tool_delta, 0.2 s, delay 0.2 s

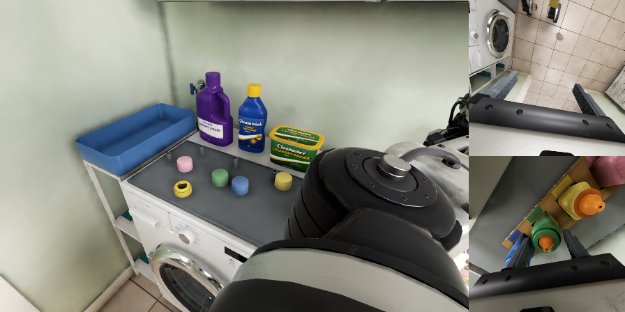R 536 393 467, 0 100 0, -48 0 88, 64. L -365 62 -60, 0 100 0, -45 0 -89, 110. Base. Head -63 34. Camera 512, 0 56 83, 100 0 0

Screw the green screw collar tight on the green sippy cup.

R500500500500500500476 L500500500
